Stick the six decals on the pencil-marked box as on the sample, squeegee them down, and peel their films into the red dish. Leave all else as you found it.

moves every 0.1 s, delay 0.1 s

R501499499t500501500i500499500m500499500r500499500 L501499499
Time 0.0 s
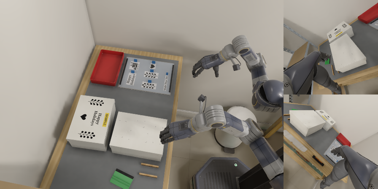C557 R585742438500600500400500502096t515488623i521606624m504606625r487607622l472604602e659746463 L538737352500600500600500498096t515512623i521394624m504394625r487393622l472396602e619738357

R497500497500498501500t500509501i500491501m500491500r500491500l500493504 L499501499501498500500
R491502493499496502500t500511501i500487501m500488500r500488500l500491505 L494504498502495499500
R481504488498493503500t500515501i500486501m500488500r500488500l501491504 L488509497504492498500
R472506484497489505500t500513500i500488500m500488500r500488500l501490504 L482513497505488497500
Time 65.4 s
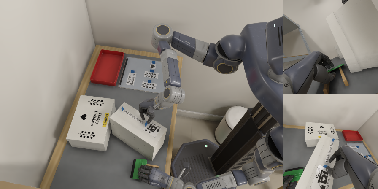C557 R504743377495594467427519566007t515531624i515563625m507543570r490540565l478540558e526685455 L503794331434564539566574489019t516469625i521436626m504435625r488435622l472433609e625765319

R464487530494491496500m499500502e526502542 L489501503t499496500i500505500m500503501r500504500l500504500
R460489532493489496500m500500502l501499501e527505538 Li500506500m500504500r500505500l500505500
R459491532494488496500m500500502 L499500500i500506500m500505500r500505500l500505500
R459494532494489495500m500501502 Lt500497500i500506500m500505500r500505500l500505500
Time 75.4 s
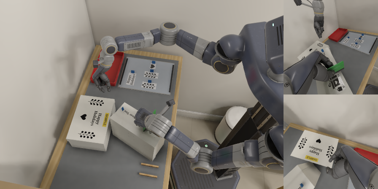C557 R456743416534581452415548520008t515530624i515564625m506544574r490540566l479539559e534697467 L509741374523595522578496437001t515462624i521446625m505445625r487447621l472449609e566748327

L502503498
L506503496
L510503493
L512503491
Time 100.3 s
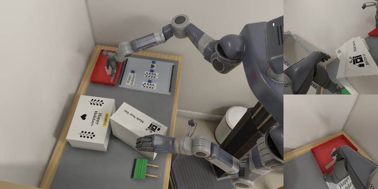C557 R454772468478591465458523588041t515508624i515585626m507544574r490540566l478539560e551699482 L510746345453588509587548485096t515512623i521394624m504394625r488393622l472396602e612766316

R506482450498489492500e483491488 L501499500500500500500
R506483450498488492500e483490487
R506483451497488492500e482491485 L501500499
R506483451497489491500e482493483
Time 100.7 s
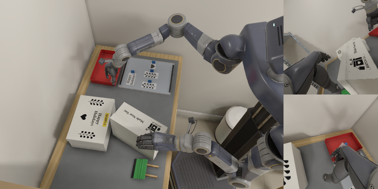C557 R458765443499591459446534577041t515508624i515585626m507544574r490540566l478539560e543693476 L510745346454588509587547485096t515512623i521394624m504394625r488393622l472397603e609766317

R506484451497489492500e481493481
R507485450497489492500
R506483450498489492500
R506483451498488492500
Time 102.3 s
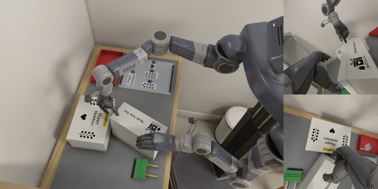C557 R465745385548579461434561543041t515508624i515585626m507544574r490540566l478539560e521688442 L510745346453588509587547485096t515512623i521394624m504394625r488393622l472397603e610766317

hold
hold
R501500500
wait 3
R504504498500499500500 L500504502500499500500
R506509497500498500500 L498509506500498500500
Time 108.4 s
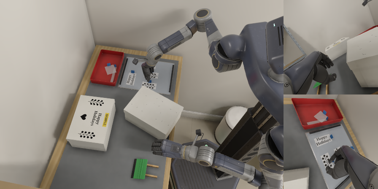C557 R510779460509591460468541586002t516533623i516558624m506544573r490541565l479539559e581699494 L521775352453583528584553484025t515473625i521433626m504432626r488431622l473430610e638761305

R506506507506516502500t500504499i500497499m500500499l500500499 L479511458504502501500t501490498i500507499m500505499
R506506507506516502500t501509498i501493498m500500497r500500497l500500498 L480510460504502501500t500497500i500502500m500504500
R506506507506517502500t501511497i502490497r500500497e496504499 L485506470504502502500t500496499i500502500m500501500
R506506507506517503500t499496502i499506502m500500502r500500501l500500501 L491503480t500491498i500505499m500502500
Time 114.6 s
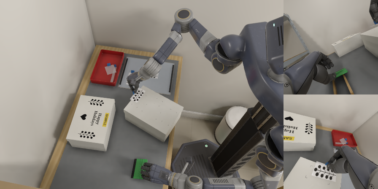C557 R491762427504597478426518565000t515543625i517553626m506545564r490541558l478541553e554692484 L509781330452580537581556485020t515471625i521436625m504436625r488435622l473433610e631762302

R502502495503502503500
R503503491504504504500
R504503489502503503500
R504504490
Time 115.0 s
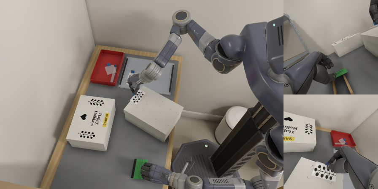C557 R492763424499598482428512568000t515543625i517553626m506545564r490541558l478541553e550693482 L508781330452580537581556485020t515471625i521436625m504436625r488435622l473433610e631762302

R503505494e494502495
R502506497e496501497
R502506499e497501497
R502506499e498502498
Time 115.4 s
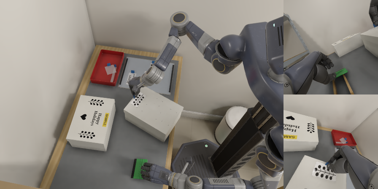C557 R492766423499598482428512568000t515543625i517553626m506545564r490541558l478541553e548694481 L509781330452580537581556485020t515471625i521436625m504436625r488435622l473433610e631762302

Re499502499
R502502499
hold
hold
Rt501504499i501495499
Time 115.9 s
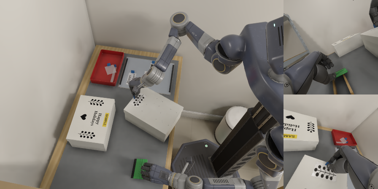C557 R492766423499598482428512568000t515542625i517553626m506545564r490541558l478541553e548694481 L509781330452580537581556485020t515471625i521436625m504436625r488435622l473433610e631762302

Rt500501500i500501500
Rt500498500i500501500
Rt500497500i499503500
Rt500497500i499505500
Rt501492499i499510499m500499502r500500502l500500502
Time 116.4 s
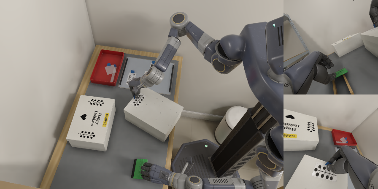C557 R492767423499598482428512568000t514540625i517553626m506545564r490541558l478541553e548695481 L508781330452580537581556485020t515471625i521436625m504436625r488435622l473433610e631762302

Rt501492499i499512498m500499505r501498503
Rt501494499i499511499m500500506r500499506l501498503
Rt500498500i499503500l501498503
Rm500501503r500500504l501499504
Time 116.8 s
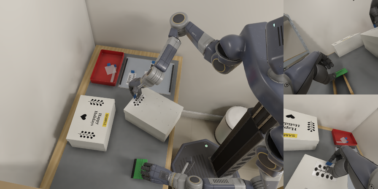C557 R493767422499598482428512568007t515532624i515565625m506544570r490540562l478540555e548695481 L509781330452580537581556485020t515471625i521436625m504436625r488435622l473433610e631762302

Ri500496500m500500502l500500504
Rm500500502r500500502l500500502
Rm500500502l500500501
Ri500499500
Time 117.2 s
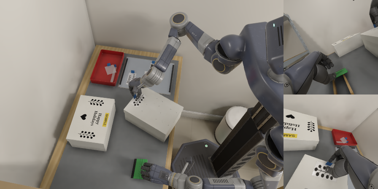C557 R493767422499598482428512568005t515532625i515561626m506544574r490540566l478539559e548695481 L509781330452580537581556485020t515471625i521436625m504436625r488435622l473433610e631762302

Rm500500502
hold
R501499500
R501498500
R501493501
R502487502
R501485508500503500500t500498500i500502500
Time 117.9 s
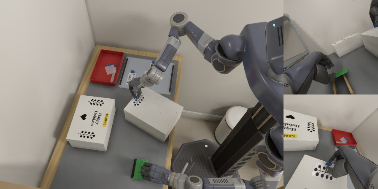C557 R493765423499598482428512568005t515532625i515561626m506544574r490540566l478539559e549693481 L508781330452580537581556485020t515471625i521436625m504436625r488435622l473433610e631762302

R500488517500508500500
R500495526499512500500
R499500533499516501500e514500509
R499506537499518501500e514503508
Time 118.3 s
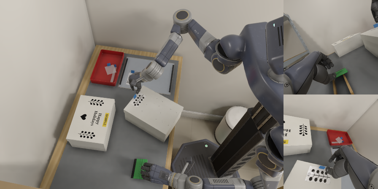C557 R492762432496598481438513578008t515530625i515563626m506544574r490540566l478539559e554692485 L509781330452580537581556485020t515471625i521436625m504436625r488435622l473433610e631762302

R499511537499519501500e513508507
R498515537499519501500e512511506
R498518537499519501500e511512505
R499519537499519501500e510512504
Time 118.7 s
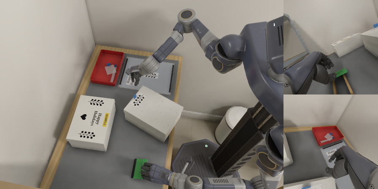C557 R491767448490598481463514592008t515530625i515563626m506544574r490540566l478539559e560696488 L509781330452580537581556485020t515471625i521436625m504436625r488435622l473433610e631762302

R499518537499519501500e508510503
R499518537499518501500e507511502
R499518536499518501500e506512501
R498518537499519501500e503513499
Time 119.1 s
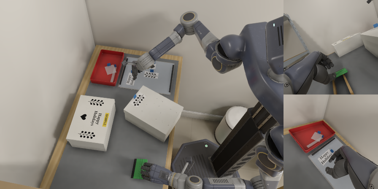C557 R490776465483597483490515598008t515530625i515563626m506544574r490540566l478539559e564702489 L509781330452580537581556485020t515471625i521436625m504436625r488435622l473433610e631762302

R498518537499519501500e501513498
R499518535500518501500e499513497
R499517533500518501500e499512497
R499513528499515501500e499510497
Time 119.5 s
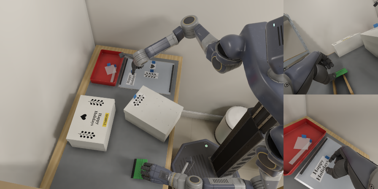C557 R489783480478597487514517598008t515530625i515563626m506544574r490540566l478539559e565706488 L508781330452580537581556485020t515471625i521436625m504436625r488435622l473433610e631762302

R500509520500510501500e498507497
R501505511500506501500e498504498
L502500499
hold
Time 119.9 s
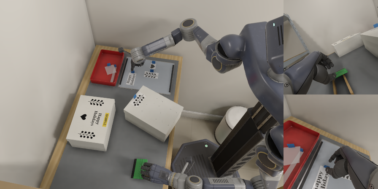C557 R488788489475596490531518593008t515530625i515563626m506544574r490540566l478539559e564709487 L508781330452580537581556485020t515471625i521436625m504436625r488435622l473433610e631762302

hold
hold
R501505498501500500500t500502500i500498500
R501510496
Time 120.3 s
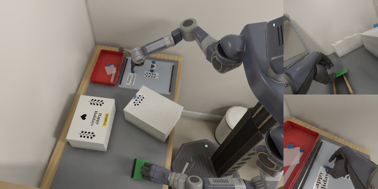C557 R488788489475596490531518593008t515530625i515563626m506544574r490540566l478539559e564709487 L509781330452580537581556485020t515471625i521436625m504436625r488435622l473433610e631762302

R501512495
R501511495
R501506497
hold
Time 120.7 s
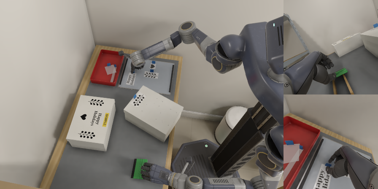C557 R488794488475596490531517594005t515532625i516561626m506544574r490540566l478539559e563713486 L509781330452580537581556485020t515471625i521436625m504436625r488435622l473433610e631762302

hold
Rt500505500i500495500
hold
Rt500506500i501494500
Rt500505500i501494500
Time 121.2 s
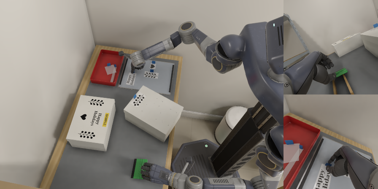C557 R488794488475596490531517594000t515537625i516557626m506544574r490540566l478539559e563713486 L509781330452580537581556485020t515471625i521436625m504436625r488435622l473433610e631762302

Rt500505500i501494500
hold
Rt500506498i501493498m500499499
Rt500509497i501491497m500500497r500500497l501500497
hold
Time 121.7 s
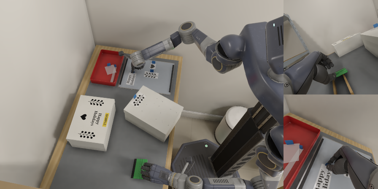C557 R488794488475596490531517594000t515540625i517553626m506544574r490540566l478539559e563713486 L509781330452580537581556485020t515471625i521436625m504436625r488435622l473433610e631762302

Rt501509497m500500497r500500497
Rm500500497r500500497l501500498
Rm500500497l500500498
R501495499m500500497r500500497l500500498
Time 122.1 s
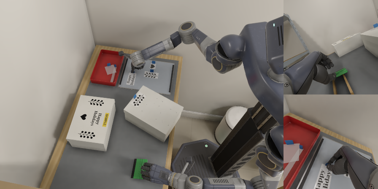C557 R488794488475596490531517594000t515541624i516552626m506544570r490540562l479539556e563713486 L509781330452580537581556485020t515471625i521436625m504436625r488435622l473433610e631762302

R501490499
R501482499m500500497r500501498l500501498
R502475498500499500500e502485505
R505467492500493500500e506480508
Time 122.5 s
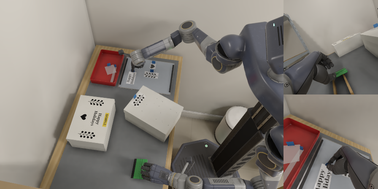C557 R488788488475596490531517594000t515541624i516552626m506544567r490540559l478540554e564709487 L509781330452580537581556485020t515471625i521436625m504436625r488435622l473433610e631762302

R509462484500487500500m500500498r500501499l500501499e512478510
R512461480500484500500e515478510
R512463478500483500500e516478509
R512466477500483500500r500501499e514478507
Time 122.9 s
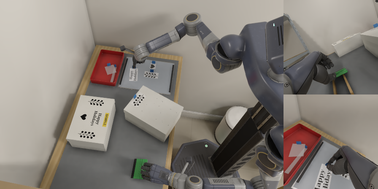C557 R491774482477596487515517597000t515541624i516552626m507544565r490541558l478541552e569701491 L509781330452580537581556485020t515471625i521436625m504436625r488435622l473433610e631762302

R511468476500482500500
R511472472500482500500
R510476469500482500500
R510480466499482500500e503487500
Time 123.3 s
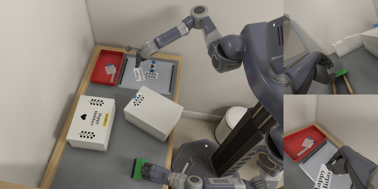C557 R496761471481596481489517598000t515541624i516552626m507544564r490542557l478541552e575693493 L509781330452580537581556485020t515471625i521436625m504436625r488435622l473433610e631762302

R509485462499482500500
R508491458500482500500
R508497454500482500500e486499496
R507501452500483500500e480500494
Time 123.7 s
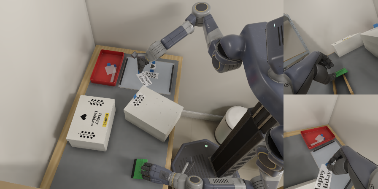C557 R499754454487596477462517591000t515541624i516552626m507544564r490542557l478541552e574689493 L509781330452580537581556485020t515471625i521436625m504436625r488435622l473433610e631762302

R506504450500483500500e474503491
R506506449499483500500e472506489
R506507450499484500500e471507486
R505508453500485500500e468508483
